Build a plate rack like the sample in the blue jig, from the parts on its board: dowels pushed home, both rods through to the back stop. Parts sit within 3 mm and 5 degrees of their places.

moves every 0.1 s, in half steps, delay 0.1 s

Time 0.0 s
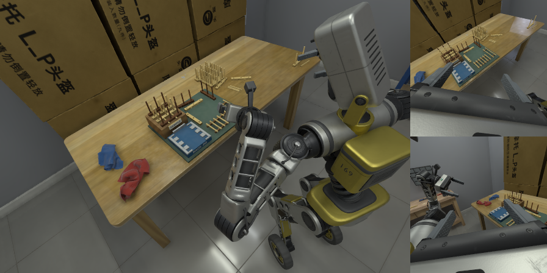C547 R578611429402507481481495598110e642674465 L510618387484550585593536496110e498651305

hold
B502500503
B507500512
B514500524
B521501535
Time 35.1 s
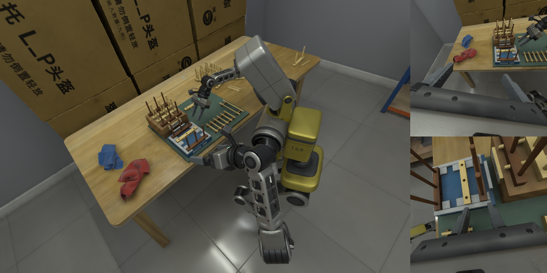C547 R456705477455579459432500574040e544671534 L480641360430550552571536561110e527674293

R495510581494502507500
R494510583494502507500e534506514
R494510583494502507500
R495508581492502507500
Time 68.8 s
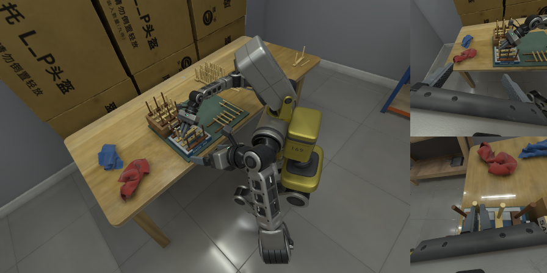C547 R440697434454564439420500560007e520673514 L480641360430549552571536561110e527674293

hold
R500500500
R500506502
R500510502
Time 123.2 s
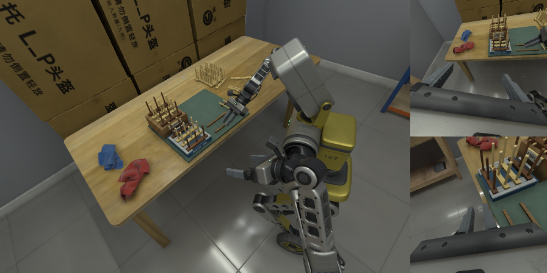C547 R501691443435565461448500585020e579652523 L511641345429550551570536562110e556674280

B437499504
B441499503
B448500503
B456500502
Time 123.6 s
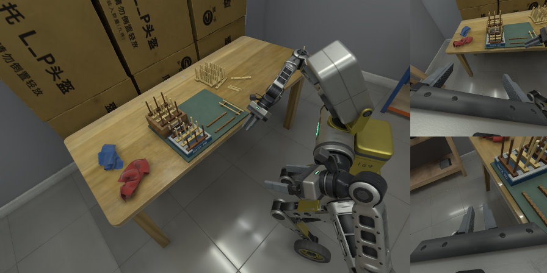C547 R525691431435564460447500585020e603652511 L537641333429549550569536562110e582674268

B466500502
B477500501
B489500501
B498500506
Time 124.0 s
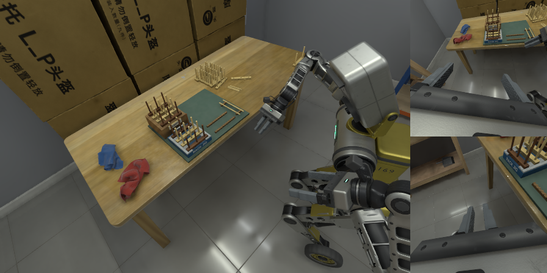C547 R538691425435564460447499585020e616652505 L549641327429549550569536563110e597674261

B501500518
B501500534
R500500498 L503500497 B500500548
R498500498 B500500559
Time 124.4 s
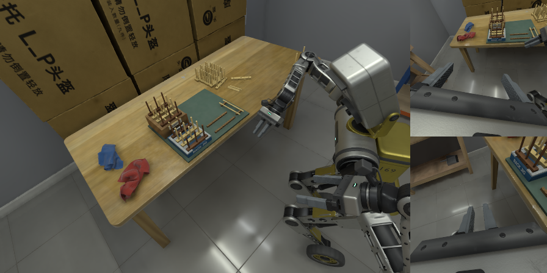C547 R534691418438564455441500581020e610652504 L553641321425550544564536568110e604674259

B499500566
R500500498 B499500570
B500500569
B500500563
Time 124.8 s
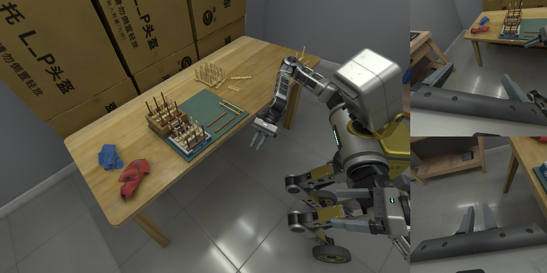C547 R529691397448565444426500567020e586652497 L567641306418549528549536579110e628674256

B500500554
B500500542
R500500502 B500500527
L498500502
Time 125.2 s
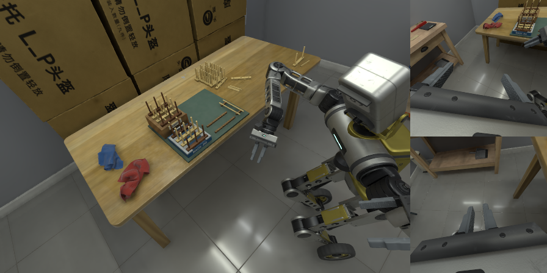C547 R527691382458565437417500555020e568652487 L579641297415549516537536586110e649674258

R500500502
R500500502
hold
hold
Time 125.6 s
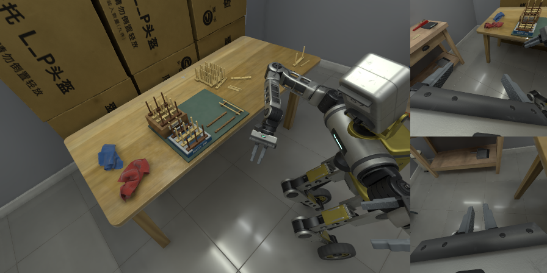C547 R527691381458565436416500555020e566652487 L579641297414550515536536586110e651674258

hold
R496506526500512500500
R493510552502524498500
R491514570502530498500
R490516576502534498500
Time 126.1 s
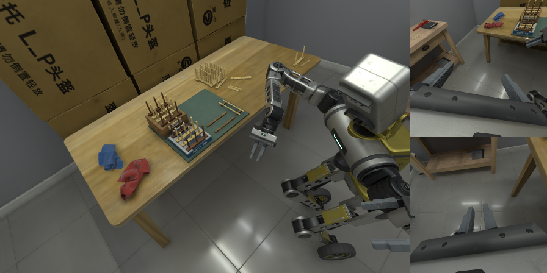C547 R527693387453565440421500562020e569653490 L579641297414550515536536586110e651674258

R491516580502536498500e541512536
R489516577502536498500e540510533
R485516579501536496500e538508525
R481516578501536496500
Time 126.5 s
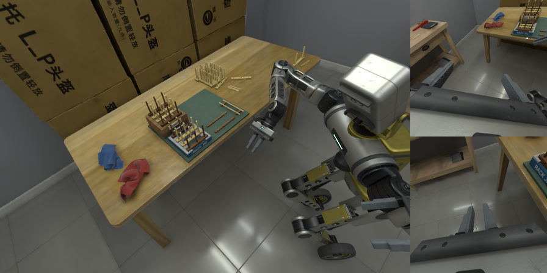C547 R524696404440566455440499580020e578656497 L579641297414550515536536586110e651674258

R479514579502536498500
R481516580502536498500
R485516579501536496500
R489516579501536496500
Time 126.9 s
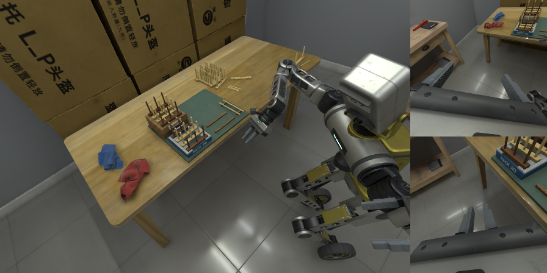C547 R520699421431568473463500593020e585659502 L579641297414549515536536586110e651674258

R493516580502536498500
R497516579502536498500
R501516578501534496500
R503516579501534496500e532502511
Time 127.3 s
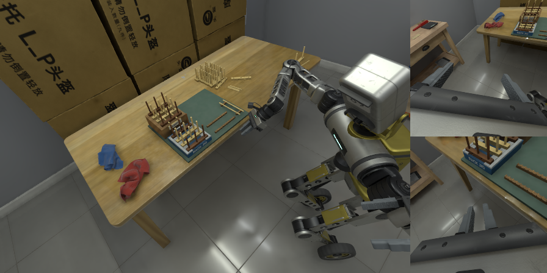C547 R519703438428569493490500599020e593662506 L579641297414550515536536586110e651674258

R501516578500536498500
R498516577500536498500
R495516579499536496500
R493514580498536498500
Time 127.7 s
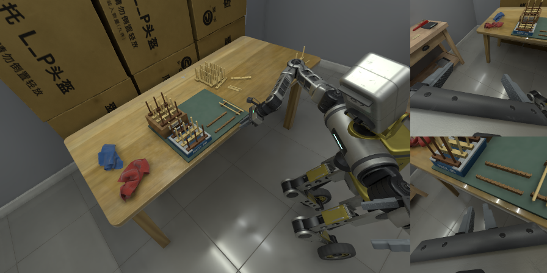C547 R519706455430571511516500599020e599663508 L579641297414550515536536586110e651674258

R491516578500536498500
R491516578500536498500
R493516578498536498500
R493516578498536498500
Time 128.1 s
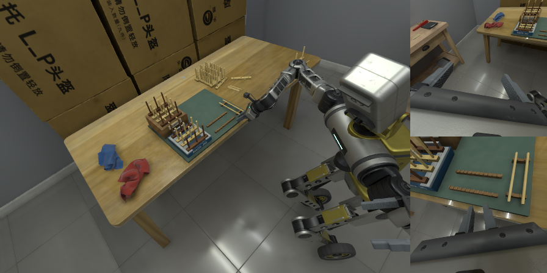C547 R518710473437572529542500591020e602664509 L579641297414550515536536586110e651674258

R493516578498536498500
R492514576498534498500
R495512571500532498500
R495512558500526498500
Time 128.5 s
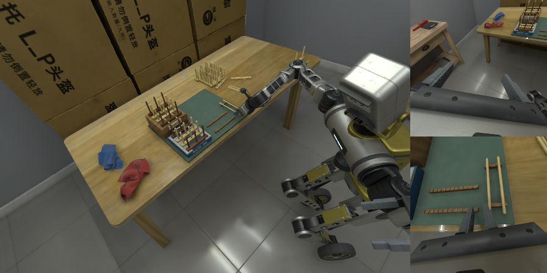C547 R516713490448574543565500576020e602665509 L579641297414549515536536586110e651674258

R497506532500516500500
R500502510
R500500500500500500500
hold
